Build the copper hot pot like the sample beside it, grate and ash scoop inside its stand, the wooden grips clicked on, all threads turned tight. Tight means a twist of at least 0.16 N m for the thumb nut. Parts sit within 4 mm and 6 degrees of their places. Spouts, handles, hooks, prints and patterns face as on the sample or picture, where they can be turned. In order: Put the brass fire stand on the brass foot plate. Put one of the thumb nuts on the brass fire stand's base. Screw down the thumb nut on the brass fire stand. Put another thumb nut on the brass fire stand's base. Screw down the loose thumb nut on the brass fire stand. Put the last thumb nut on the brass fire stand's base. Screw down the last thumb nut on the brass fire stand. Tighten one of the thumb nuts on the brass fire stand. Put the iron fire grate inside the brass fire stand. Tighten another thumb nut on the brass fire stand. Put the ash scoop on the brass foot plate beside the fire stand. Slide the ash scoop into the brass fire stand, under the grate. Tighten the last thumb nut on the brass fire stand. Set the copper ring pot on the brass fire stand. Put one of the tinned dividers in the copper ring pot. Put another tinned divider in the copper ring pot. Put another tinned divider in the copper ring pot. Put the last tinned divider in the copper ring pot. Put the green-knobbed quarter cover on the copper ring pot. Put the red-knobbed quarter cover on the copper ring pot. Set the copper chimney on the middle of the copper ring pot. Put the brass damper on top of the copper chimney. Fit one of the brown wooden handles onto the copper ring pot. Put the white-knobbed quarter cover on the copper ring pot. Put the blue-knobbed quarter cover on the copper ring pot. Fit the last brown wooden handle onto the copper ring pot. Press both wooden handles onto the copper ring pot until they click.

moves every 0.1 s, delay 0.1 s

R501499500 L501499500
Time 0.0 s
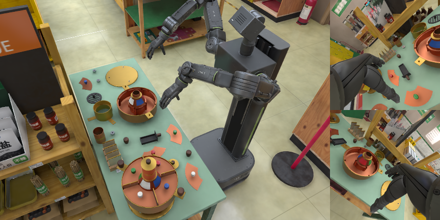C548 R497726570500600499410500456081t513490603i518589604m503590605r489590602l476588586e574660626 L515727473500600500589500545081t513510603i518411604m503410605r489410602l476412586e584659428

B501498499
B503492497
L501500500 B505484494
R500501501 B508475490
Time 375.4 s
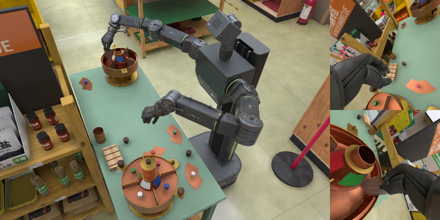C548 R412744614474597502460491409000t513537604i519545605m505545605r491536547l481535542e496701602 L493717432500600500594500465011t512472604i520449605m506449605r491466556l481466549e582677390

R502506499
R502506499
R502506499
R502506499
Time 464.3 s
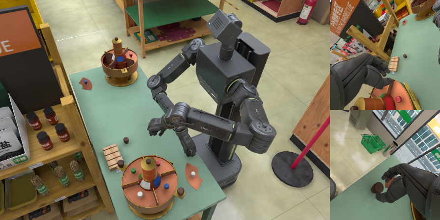C548 R541785437500600500559500420038t513514604i520564606m506565605r492534555l482533550e498743523 L501717415500600500594500465011t512472604i520449605m506449605r491466556l481466549e593682386

R501511501
R501508501
hold
hold
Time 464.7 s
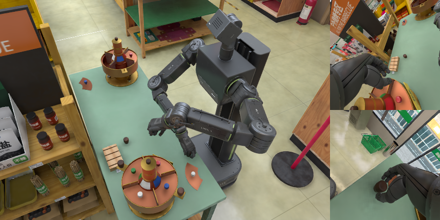C548 R541788437500600500559500420038t513514604i520564606m506565605r492534555l482533550e499745523 L501717415500600500594500465011t512472604i520449605m506449605r491466556l481466549e593682386

R500500501
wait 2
Rt500506500i499494500m500495500
hold
Rt500505500i500494500m500495500
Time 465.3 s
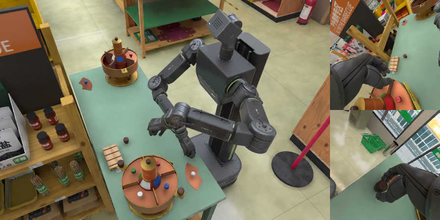C548 R541788437500600500559500420032t513517605i520561606m506563605r492534555l482533550e499745523 L501717415500600500594500465011t512472604i520449605m506449605r491466556l481466549e593682386

Rt500504500i500494500m500495500
Rt500504500i500493500m500495500
Rt500499500i500499500m500495500
Ri500500499m500495500
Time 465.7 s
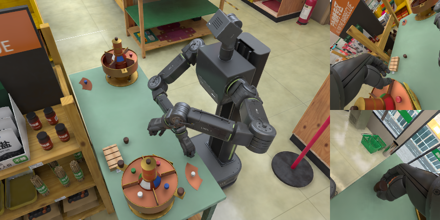C548 R541788437500600500559500420024t513519605i520556606m506556605r492534555l482533550e499745523 L501717415500600500594500465011t512472604i520449605m506449605r491466556l481466549e593682386

Rm500494500
Rt500508499i499494499m500498499
Rt501516496i499491498m499496497r500500498l500500499
Rt501523494i499489497m499494496l501500498
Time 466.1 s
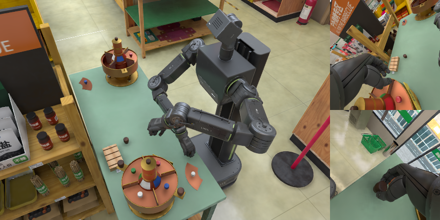C548 R541788437500600500559500420023t513518605i520555605m506554606r492534555l482533550e499745523 L501717415500600500594500465011t512472604i520449605m506449605r491466556l481466549e593682386

Rt502518495i499490497r500500498
Rm500494498r500500498l501500498
Rr500500498l500500498
Rr500500498l500500498
hold
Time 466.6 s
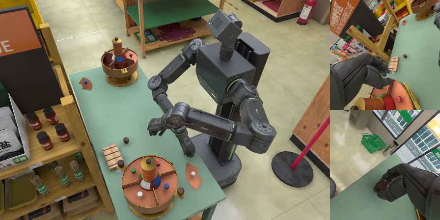C548 R541788437500600500559500420021t512520604i521555606m505554605r492534552l482533546e499745523 L501717415500600500594500465011t512472604i520449605m506449605r491466556l481466549e593682386

Rr500500498l500500498
hold
R500498501
R499493503r500501498l500501499
R497487506500502500500
R489480517500505500500
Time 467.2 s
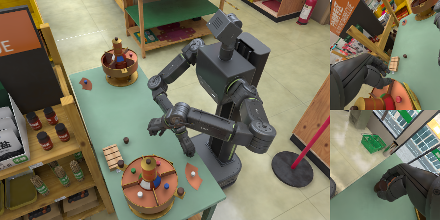C548 R541787437500600500559500420021t512520604i521555606m505554605r492535549l482534544e499745523 L501717415500600500594500465011t512472604i520449605m506449605r491466556l481466549e593682386

R480476528500509500500
R470474541500513500500t503517495i498489496m500493497r499501499l500501499
R464474549500516500500t503520494i498488496m500492496
R460475554500518500500t503522493i497487495m499491496e477488562
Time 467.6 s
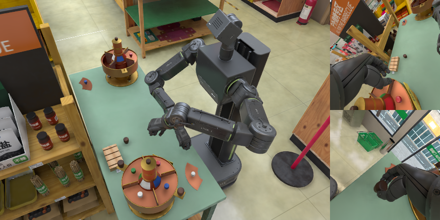C548 R534780445500600499551499414021t512520604i521555605m506554605r492535548l482535543e494743531 L501717415500600500594500465011t512472604i520449605m506449605r491466556l481466549e593682386

R459477557500518500500t503523493i497486496e480485566
R458478558500518500500
R458479558501518500500
R458480558501519500500
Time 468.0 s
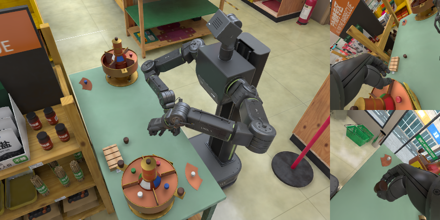C548 R521772463500600499533499406021t512520604i520555606m505553605r491536547l482535543e488739552 L501717415500600500594500465011t512472604i520449605m506449605r491466556l481466549e593682386

R458480558501519500500
R458481558501519500500
R458481558501519500500
R458481558501519500500
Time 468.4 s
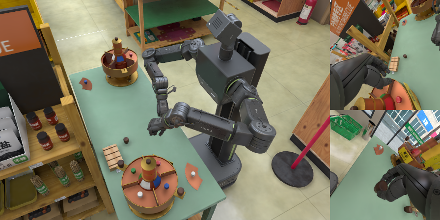C548 R506765484500600499510499400021t512520604i520555606m505553605r491536547l482535543e489731580 L500717415500600500594500465011t512472604i520449605m506449605r491466556l481466549e593682386

R457481558501519500500
R457481558500518500500
R458481558500518500500
R458481557500518500500
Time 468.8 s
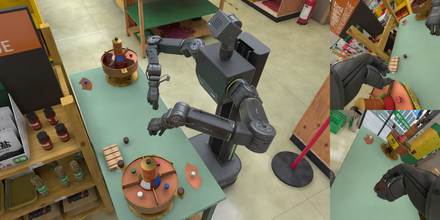C548 R494760500500600499492499400021t512520604i520555606m505553605r491536547l482535543e495723596 L500717415500600500594500465011t512472604i520449605m506449605r491466556l481466549e593682386

R458481557501519500500
R458481557501519500500
R458481557501519500500
R458481557500519500500
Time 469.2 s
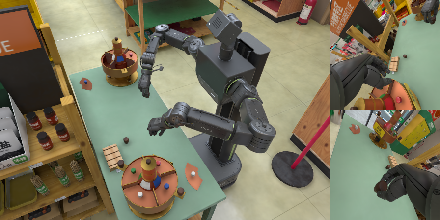C548 R481754519500600499471499404021t512520604i520555606m505553605r491536547l482535543e506712612 L500717415500600500594500465011t512472604i520449605m506449605r491466556l481466549e593682386

R459481556500519500500
R459481557501519501500
R458482557501519501500
R458483557501519501500t502520494i498487495m500494498
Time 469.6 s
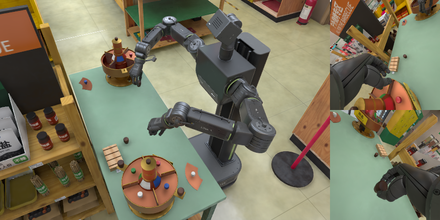C548 R467748537500600499452499413021t512520604i520555606m505553605r491536547l482535543e517704620 L500717415500600500594500465011t512472604i520449605m506449605r491466556l481466549e593682386

R458484556500518500500t503522494i498486495m500493498
R459485555500518500500t503523493i498485495m500492497
R461487553500518500500
R466491548501516500500
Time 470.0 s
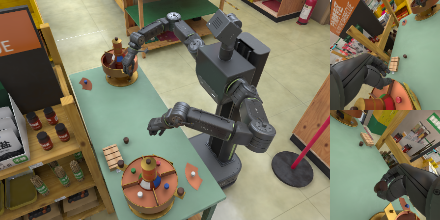C548 R452743558500600499433499426021t512520604i520554606m505553605r491536547l482535543e524698624 L500717415500600500594500465011t512472604i520449605m506449605r491466556l481466549e593682386

R472496540501513501500
R480501529501510501500
R487505519
R493505510t503520494i498487495m500494497
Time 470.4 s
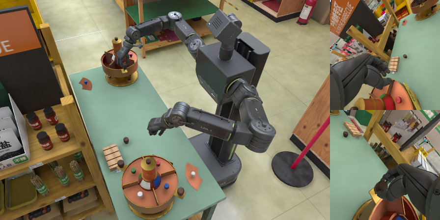C548 R444742569500600499424499435021t512520604i520554606m505553605r491536547l482535543e525698624 L500717415500600500594500465011t512472604i520449605m506449605r491466556l481466549e593682386

Rt502516496i498488496m501495498
hold
R501500500500501500500
hold
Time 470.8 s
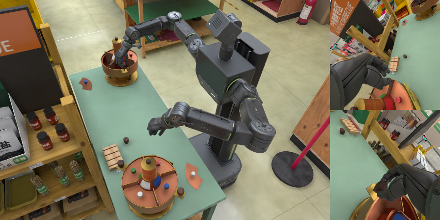C548 R443743570500600500424499436022t512520605i519554606m506554605r491536547l482535543e524698624 L500717415500600500594500465011t512472604i520449605m506449605r491466556l481466549e593682386

hold
hold
hold
R501500499498500499500
R500502499497500498500
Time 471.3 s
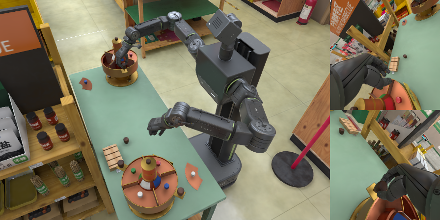C548 R443743570500600499423499436022t512520605i519554606m506554605r491536547l482535543e524698624 L500717415500600500594500465011t512472604i520449605m506449605r491466556l481466549e593682386

R500504499
R500506500
R501507500
R502507500
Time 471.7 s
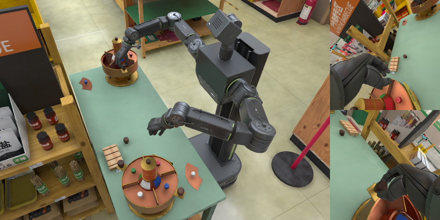C548 R443745570502600497423499436022t512520605i519554606m506554605r491536547l482535543e524698624 L500717415500600500594500465011t512472604i520449605m506449605r491466556l481466549e593682386

R502507500
R502507500
R501507500
R501506499
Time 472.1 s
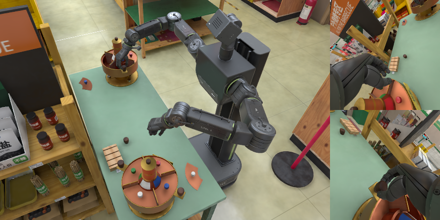C548 R443747570502600497423499436022t512520605i519554606m506554605r491536547l482535543e524698624 L500717415500600500594500465011t512472604i520449605m506449605r491466556l481466549e593682386

R501507499t503517496m499496499
R501508500t504521494i499487495m499494498
Rt504523493i498486495m499493498
R500500500t504524493i498486495
